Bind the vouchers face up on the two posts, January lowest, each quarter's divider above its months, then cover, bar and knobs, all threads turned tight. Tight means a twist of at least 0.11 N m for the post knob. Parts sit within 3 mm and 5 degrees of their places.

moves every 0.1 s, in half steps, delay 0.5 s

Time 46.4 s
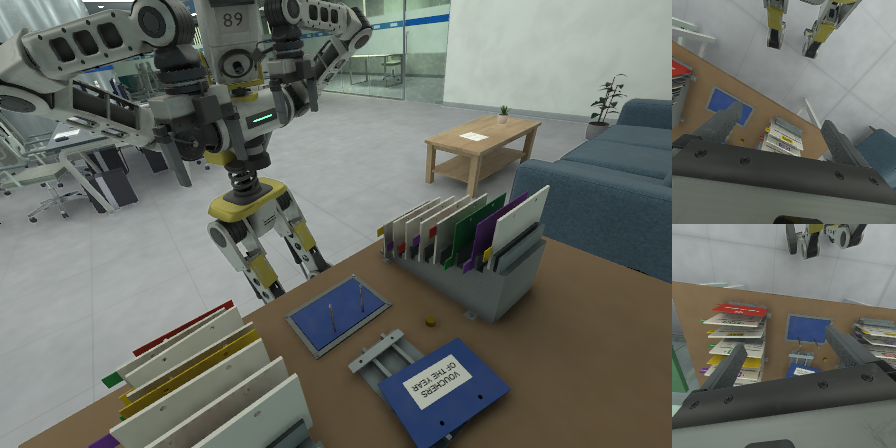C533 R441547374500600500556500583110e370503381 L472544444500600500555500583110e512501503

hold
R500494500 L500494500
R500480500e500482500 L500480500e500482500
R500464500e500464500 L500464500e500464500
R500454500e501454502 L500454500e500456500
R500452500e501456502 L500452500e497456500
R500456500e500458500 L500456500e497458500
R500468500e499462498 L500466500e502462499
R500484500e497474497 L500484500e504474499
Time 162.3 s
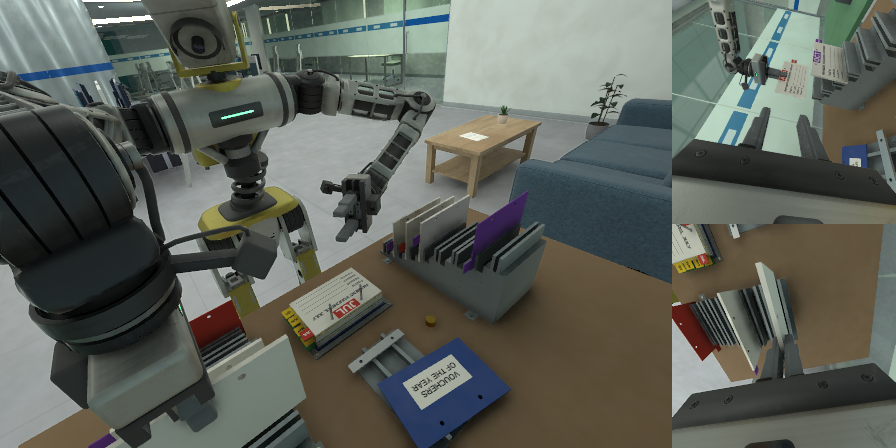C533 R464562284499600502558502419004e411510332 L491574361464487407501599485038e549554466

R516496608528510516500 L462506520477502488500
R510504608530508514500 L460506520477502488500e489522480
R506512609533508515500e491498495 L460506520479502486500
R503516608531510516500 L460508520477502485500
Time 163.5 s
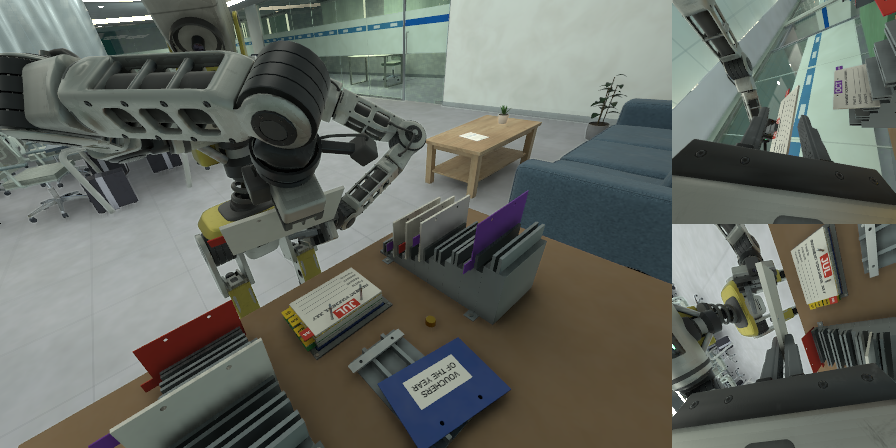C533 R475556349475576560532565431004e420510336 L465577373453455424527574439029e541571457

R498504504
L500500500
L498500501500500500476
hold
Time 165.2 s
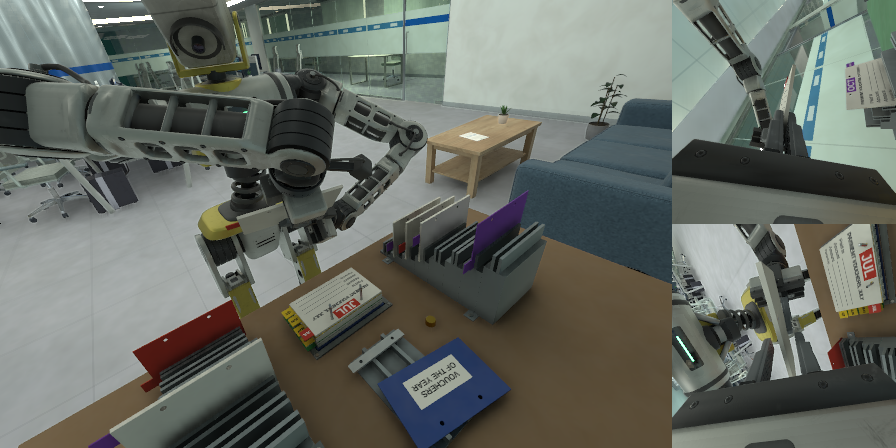C533 R474561361473570567528572436030e417512334 L465573370452454425528572437004e542570455

R509544514493504485500 L512550508529490517500
R511560517491506479500 L513548507529490517500
R515576521488506476500 L513546507529490517500
R517590525486506473495e480518488 L515546506529490517500
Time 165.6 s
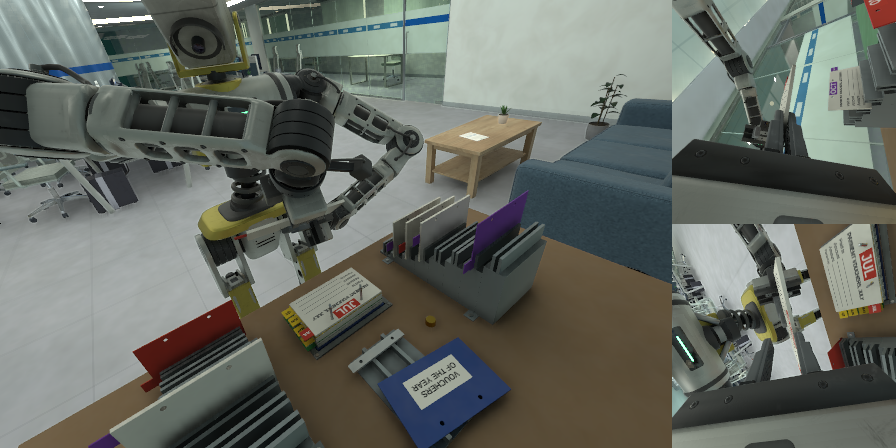C533 R474562361474570566529571436030e417512334 L465582376460461417525582449004e540574460

R517594527485506469500e481516490 L515550506529488517500
R517590527485508469500 L515552506528488519500
R516580523486508473500 L515552503525490515500
R515566519490506478500 L517552499521494514500e497502500
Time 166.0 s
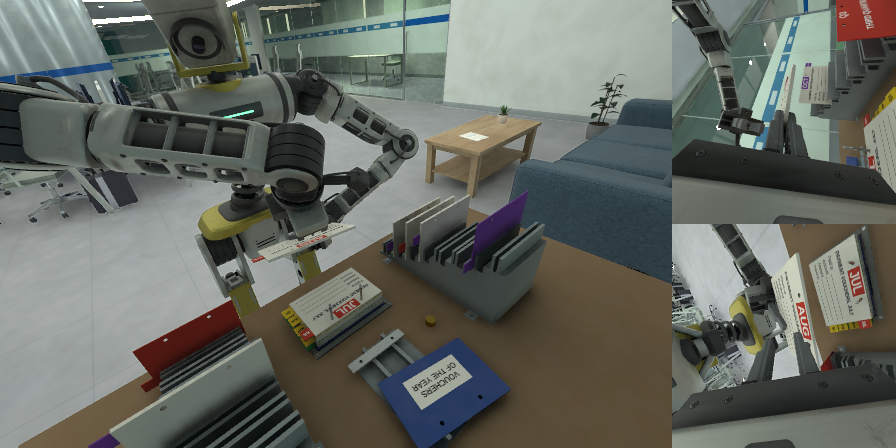C533 R476575365487577562536562430027e413516332 L467593378471476407516594471004e538577466

R511548514492504484500 L513544494515496509500
R506532508494502489497 L511530491
R503516503 L505516493
R501504502 L502504499500500500500
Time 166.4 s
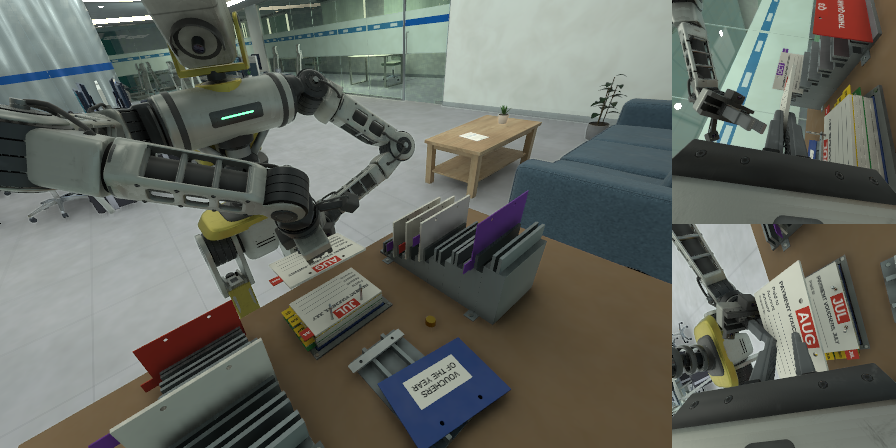C533 R480595371508584553544545422022e410520330 L471604379481493402504600492004e536579469

hold
hold
hold
hold
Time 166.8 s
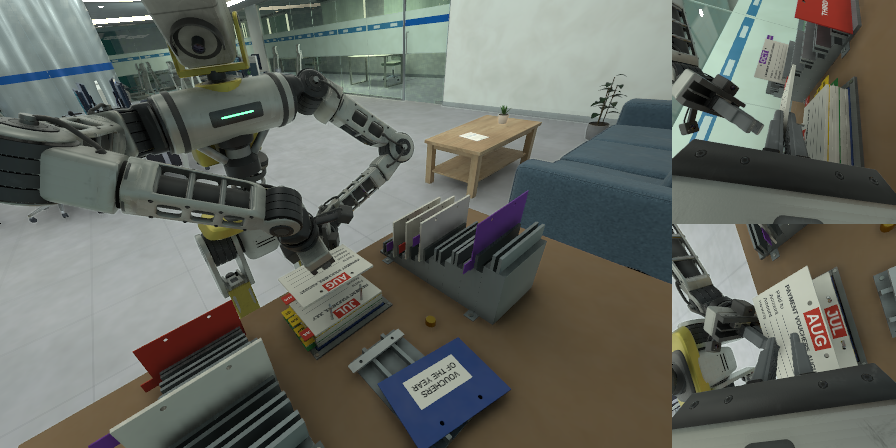C533 R481603373516586549546538420019e411523329 L473612377483499402501600499004e536579468

hold
L508502488
L518504478
L518508478
L513512484
L507516492
L502520496
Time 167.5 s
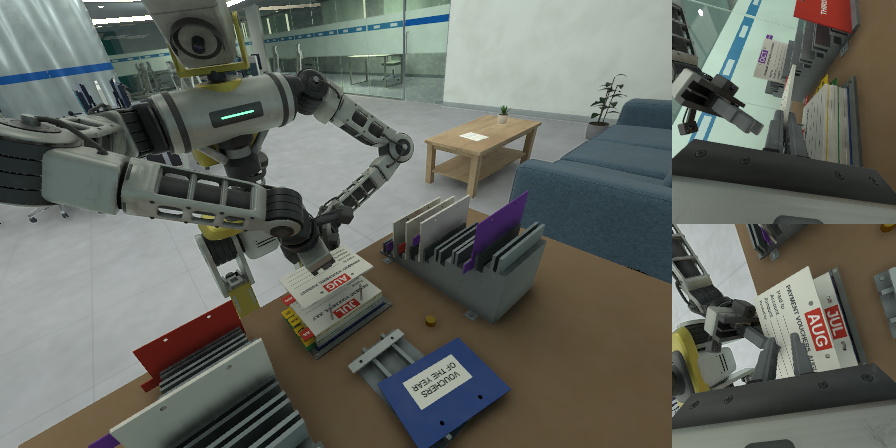C533 R481603373516586549546538420019e411523329 L473612377483499401500600499004e536579468

L500520500
L498516501
L498510501
L500504500
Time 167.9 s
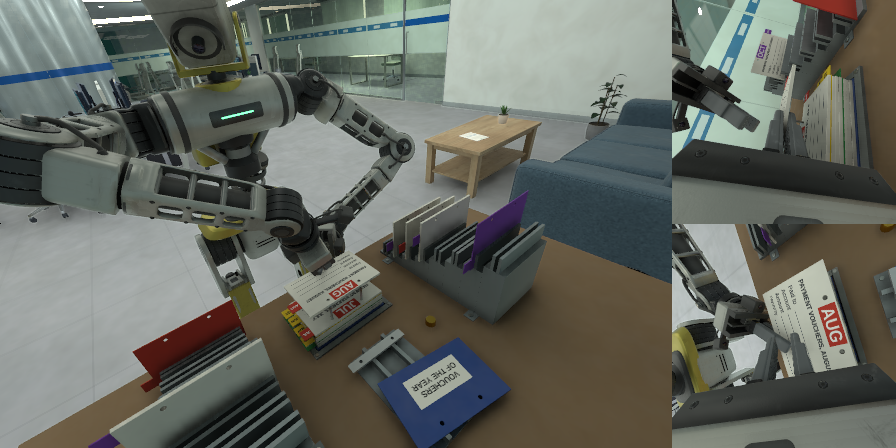C533 R481603373516586549546538420019e411523329 L477614373483499401500600499004e536579466

hold
hold
R500498497499500496500 L500500500500500500513
R501498492497498493500 L500500500500500500525
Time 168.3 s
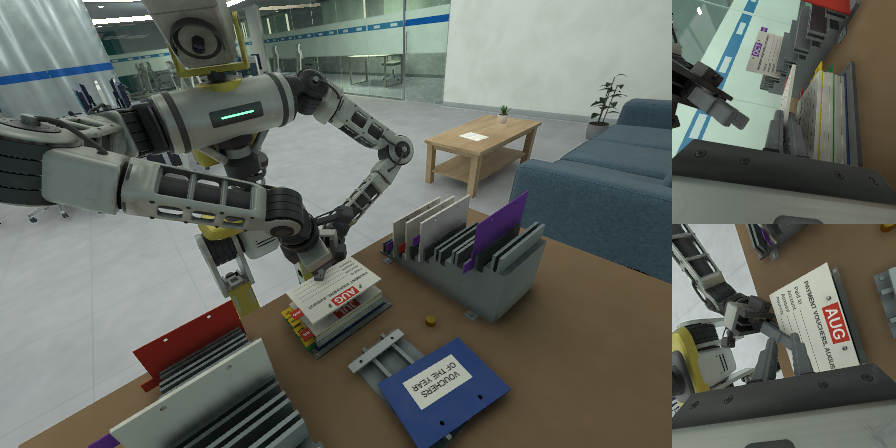C533 R481603373516586549546538420019e411523329 L477618373483499401500600499004e535581465

R501496486492496491500
R503492482491494489503 L498498501
R505490475489492483500 L492498512
R507488471486490480500 L482498525
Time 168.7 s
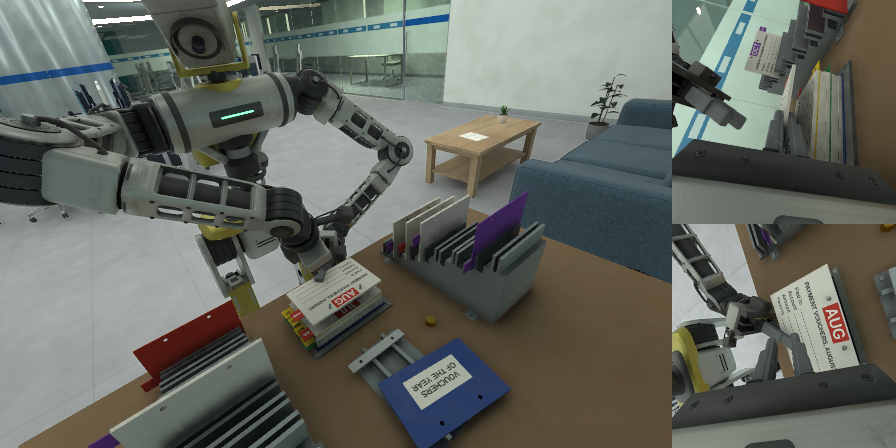C533 R482603373517586549547537420019e410522329 L477618373483499401500600499004e535581465

R508488468485490479500 L470496542504502502500
R509486467485490479500 L469492551508504504500e503494523
R508486465485488479500 L486488537518508509500e519474520
R508486465485488479500 L510482515528510516500e532454520
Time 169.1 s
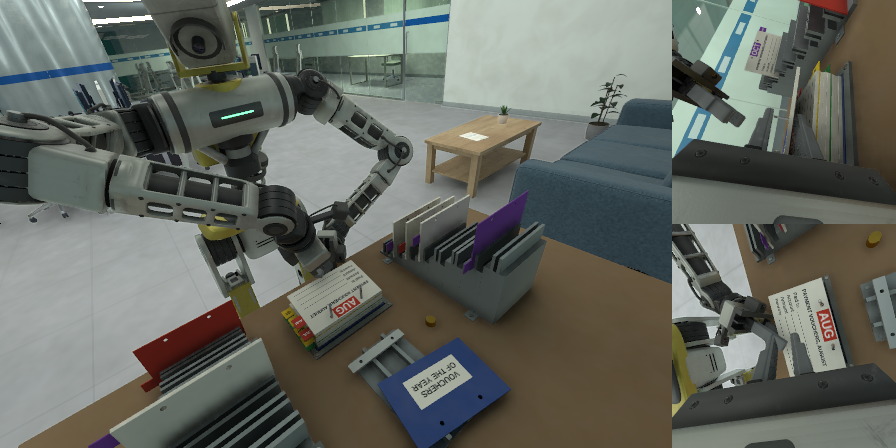C533 R482601369523587544553527420022e407521328 L476618374483499401500600499029e534581466

R509486467484490477500 L521480506531512519500e538442521
R509486467484490477503 L521482506531514519500
R506486467485490479500 L521484506532514518500
R506484467485490479500 L519482505532514518503
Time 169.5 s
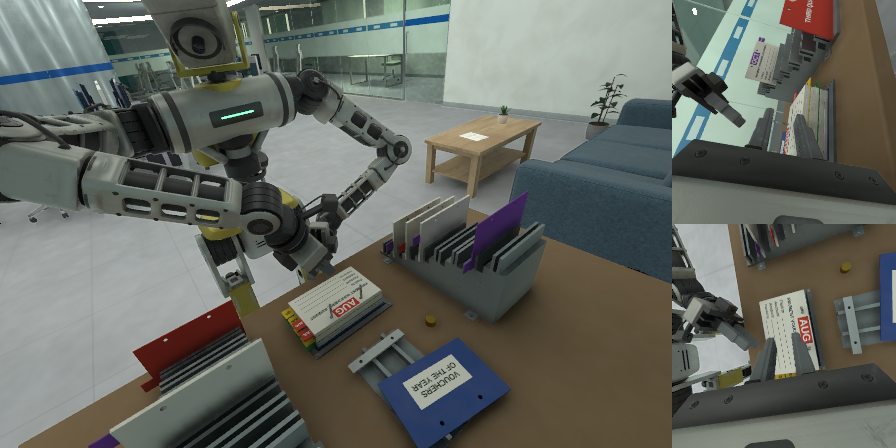C533 R484598362534587537563508423022e402520327 L471616383480506402497600507029e536579471

R509484467484488477500 L519484505531514519500
R509484467484488477500 L521486506531514519505
R508486468485490479500 L521484506532514518500
R508486468485490479500 L521484506531514516506
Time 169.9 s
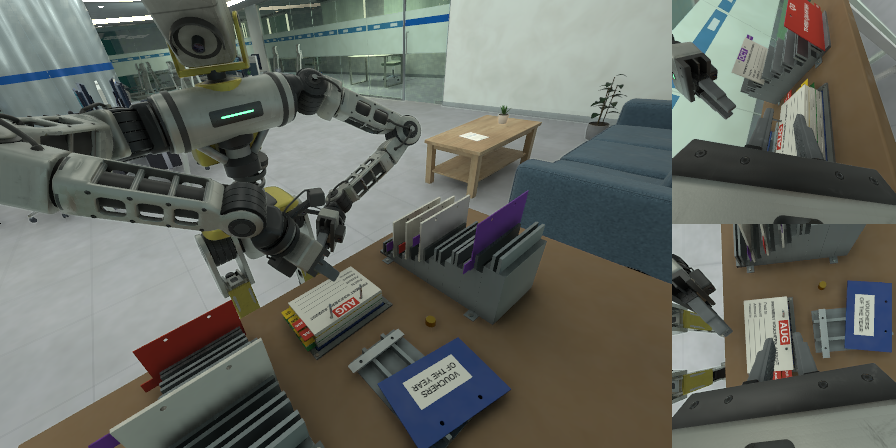C533 R486595354546584530569488428025e396520326 L476612384468526409485594532029e543566475

R508484468484490477500 L521484506531514516500
R506484467484490477500e476512499 L523482507532512518500
R508484468485490479500 L527480504534510516500
R509484467485490479503 L529478504534508513500
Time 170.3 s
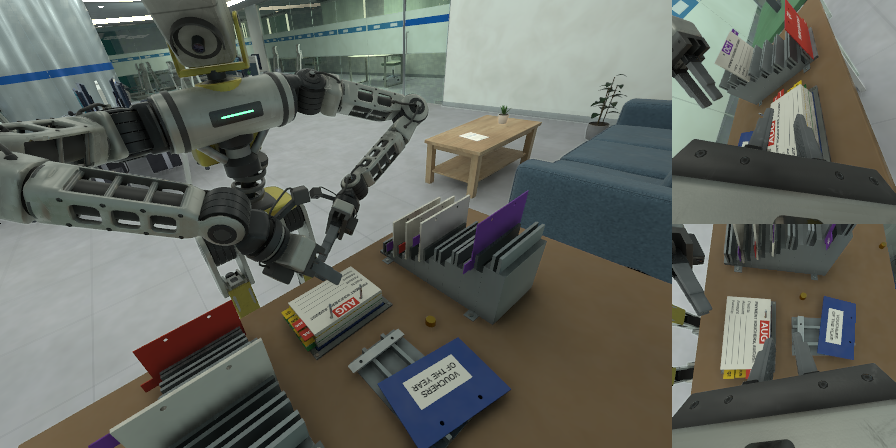C533 R488591347557578524571468437025e389522326 L480609386454541421477580555034e548553476

R508484468485490479500 L537474504536504509500
R506482469484488477500 L542470502537500504497e493410469
R508482468484488477500 L547466501537496498500e488422479
R508484468485490479500 L550466498536492491497e489440496
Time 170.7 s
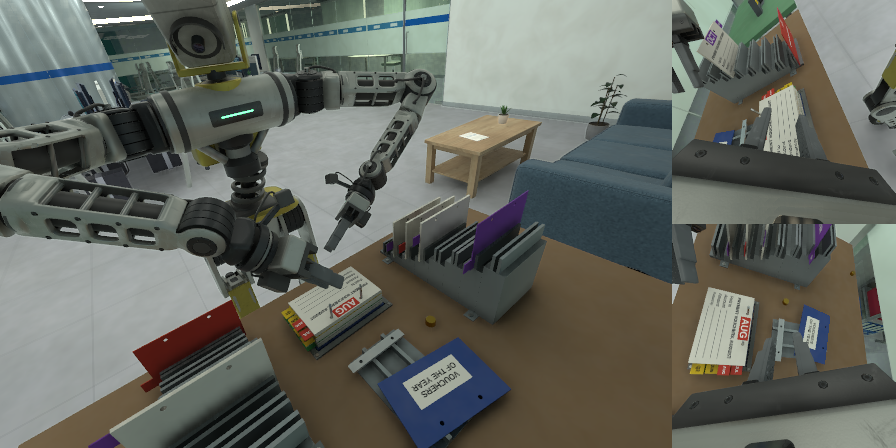C533 R489588340568570521568449448025e384525325 L485605387442552437474561575035e552537471

R506482469485490479500 L552466497533486484500e488450502
R506484472485490479500 L553468498529482479497e486452501
R504488476488492482500 L557474503526482479500e485458504
R503490482490494488500 L560478508526482479500e488468507
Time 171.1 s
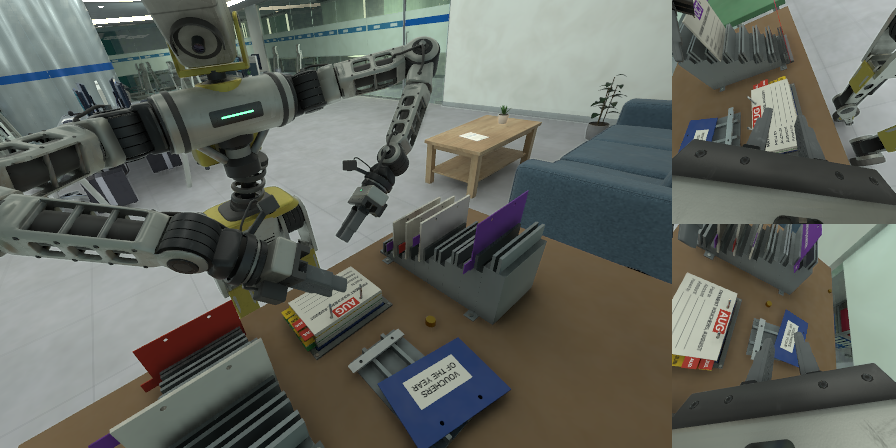C533 R491584333578560519562432460028e379532325 L494598388439564454472537589032e551518466

R503492485492496491500 L565484517525480477500e490476510
R502494490495496494500 L569488524525480477500e493482513
R499498496497498497500 L573494533525482477500e495492517
R500500500 L578498539525482477500e498502520
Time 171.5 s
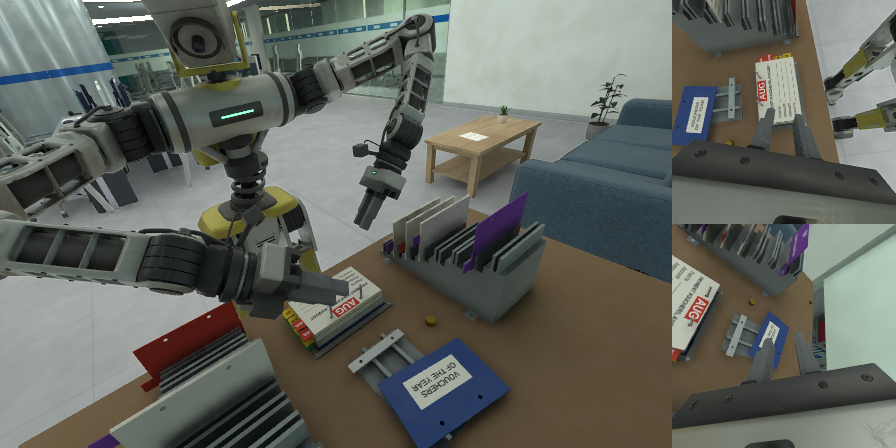C533 R492581327585549519553420472028e375540326 L506591388454581464466521592026e548508467

L583502546527482476500e505514525
L584504550525484477500e509530526
L579508549522484480500e507530525
L569510544519486482500e506530521
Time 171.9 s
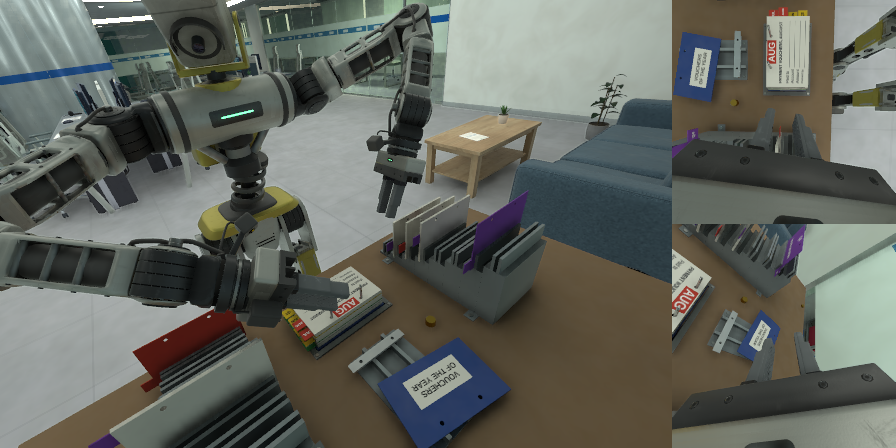C533 R493580324587546520550416477028e375543327 L521589393474594476456510589026e546504470

L553508537516490487500e505528516
L537506527511494491500e504524512
L520502515506496495500
hold
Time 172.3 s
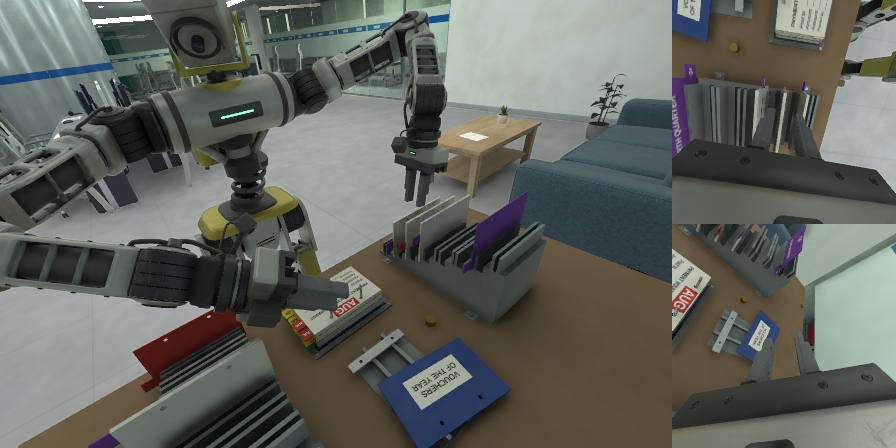C533 R493580324587546520550416477028e375543327 L539589404493599492445503584026e547509476

hold
hold
hold
R501500504497500497500 L499516498500502500500e504514499
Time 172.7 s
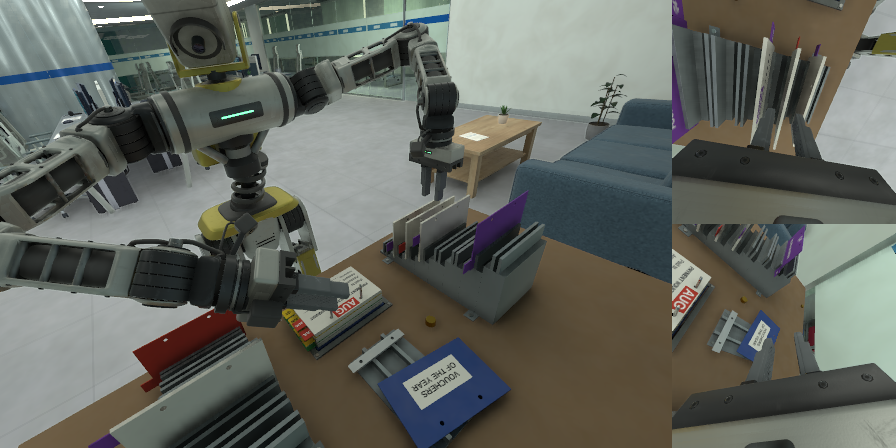C533 R493580324587546520550416477028e375543327 L548591410500600500440500580026e548514479

R500500510498500494503 L499534498e507528499
R500500516495500491500 L500554500e509536498
R499498521492500491500 L500566500e509540495
R497498528490500488500 L500558500e507538497
R496500534489498483500 L500540500499500498474e504528502
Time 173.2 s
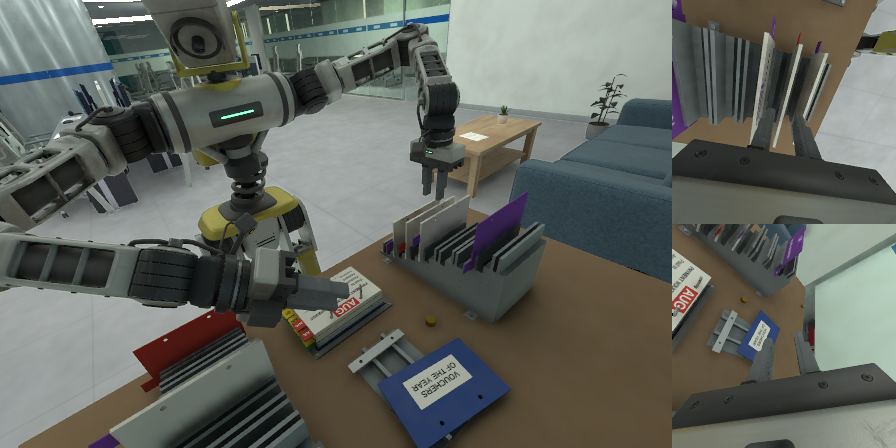C533 R493580325587545519549416478028e375543327 L548592410500600500441500581026e549515479

R497502538488498482500 L500518500e501516502
R498500542486500480503 Le500508503
R498498542485500479500
R497500544485498479500 L500498500
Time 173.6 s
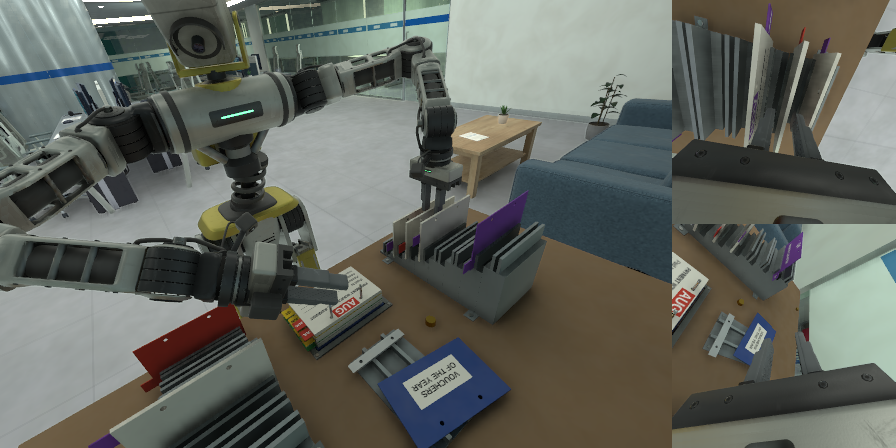C533 R492579329590539517542411482031e372544327 L548604410500600501441500581026e550524477

R497498544485498479500 L500496500
R497498544485500479500 L500492500
R495498545486500480500e494534512 L502482499
R497500547488498479503e493544516 L502470499
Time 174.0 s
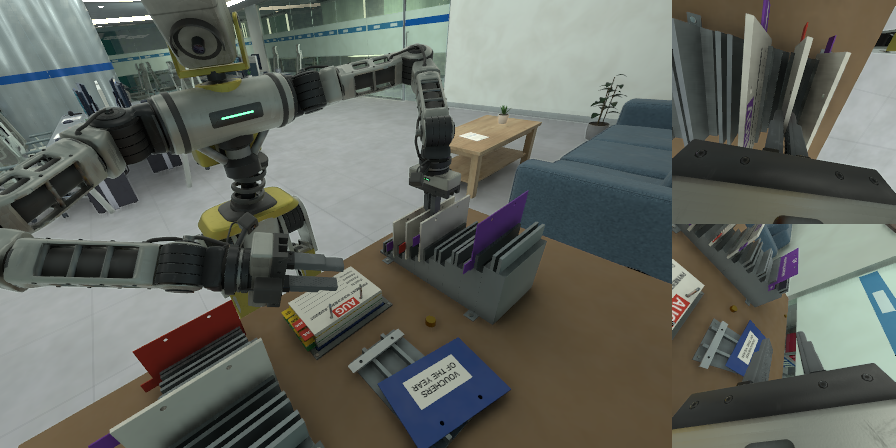C533 R492579338595527514528404492034e369548329 L548606410501600500441500581004e551526477

R495500545487498477500e499538514 L500452500
R495498545485498479503e502532512 L499434498
R495498545486500480500 L493416495501500502500
R495498545486500480500 L483406488504500505500
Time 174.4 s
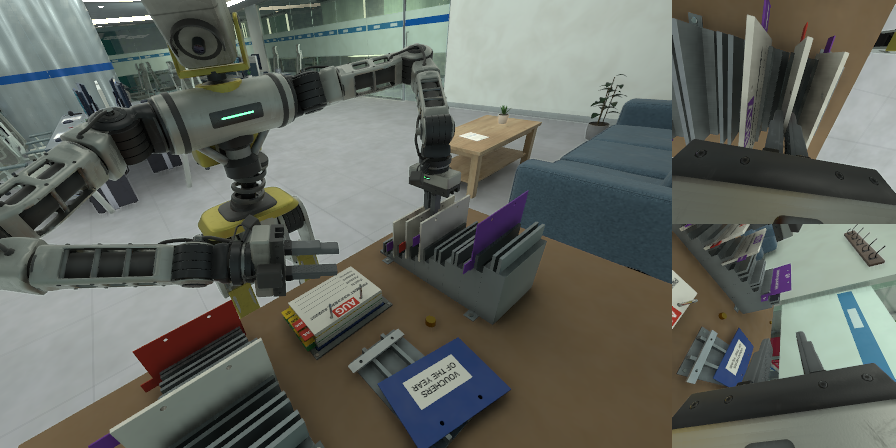C533 R491579348598513512513401503034e368554331 L548604410500600500441500581004e550525478

R495500545485498479500 L465412477508498509500
R495500545485498479500 L447424466512496511500
R495498545486500480500 L435434458517494515500
R493498545486500480503 L430440451518494519500
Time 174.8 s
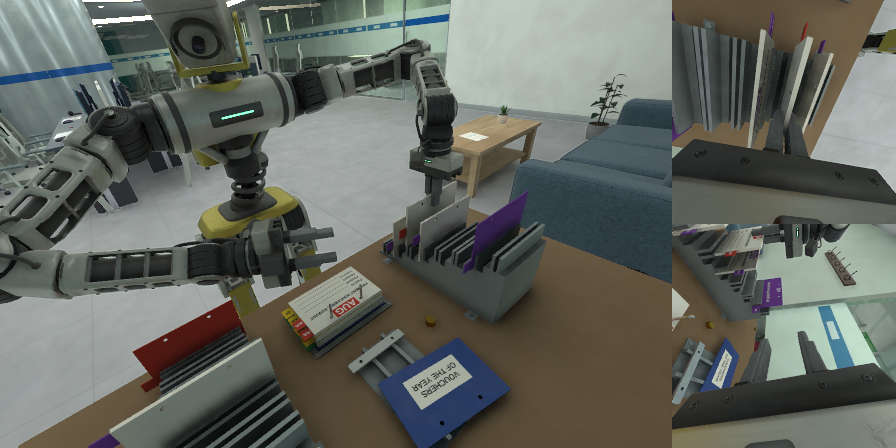C533 R490579358599498513496401514039e368562334 L547590410500600500441500581004e550522480

R493500545485498479500 L427450448520492522500
R495500545485498479503 L427460448523490522500e483470406
R495498545485500479500 L431470450525492524500e480480408
R494500546485500479500 L435476452523492525500e479494417
